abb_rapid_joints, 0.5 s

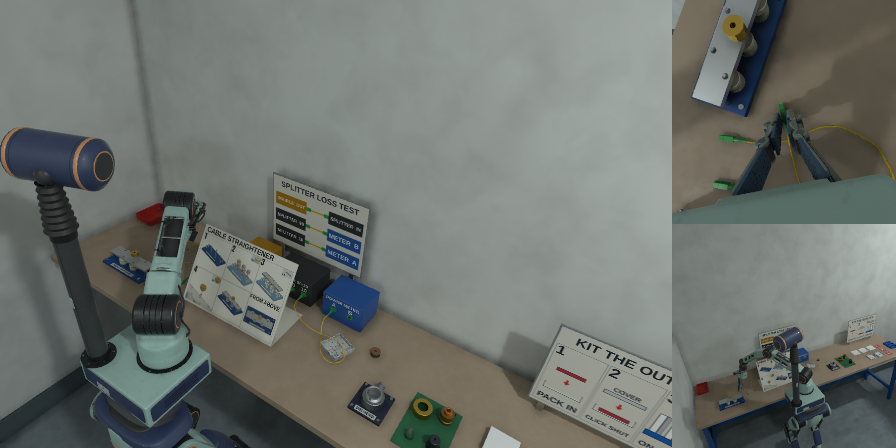R joints -36 62 5 64 25 54 82, 468 494 823, -21 35 -91, 85 52 0, 10. Torso joints 343. Base. Camera -498 -798 1977, 74 41 -53, 52 -85 8
MoveAbsJ [-35.9,61.9,4.9,64.4,24.9,53.5,81.6], vmax, fine, tool0;
g_MoveTo 10.3;
Set_torso [343.0];
Set_base [0.0,0.0,0.0];

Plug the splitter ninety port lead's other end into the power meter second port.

MoveAbsJ [-35.7,59.9,4.7,65.3,24.8,54.5,81.9], vmax, fine, tool0;
g_MoveTo 0.0;
